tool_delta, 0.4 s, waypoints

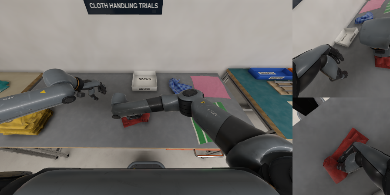R -46 620 323, 79 56 23, -54 83 -17, 0, tips 16 36 124, 24 51 125, 6 52 125, -13 48 121. L -275 447 368, 0 100 1, -45 1 -89, 36, tips 17 -21 123, 26 -73 125, 6 -73 125, -15 -73 121. Base. Head 0 52. Camera 1456, 0 79 62, 100 0 0

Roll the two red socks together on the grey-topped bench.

R500491502500500500527t501484499i502522500m500519500r498527501 L500500500500500501501t500500500i500500500m500500500r500500500 B500500500 E500500
